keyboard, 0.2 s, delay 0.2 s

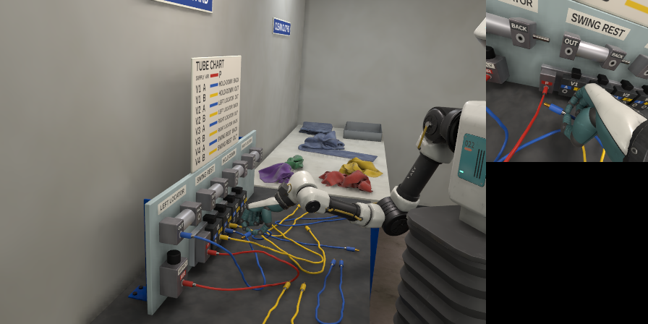R 42 562 1210, -29 92 -27, -85 -12 51, 0, tips 16 38 107, 19 53 108, 6 45 63, -10 43 56, -22 42 51. Base. Camera 1510, 1 26 96, 100 -3 0

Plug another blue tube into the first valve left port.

> a5 f6 w4 e10
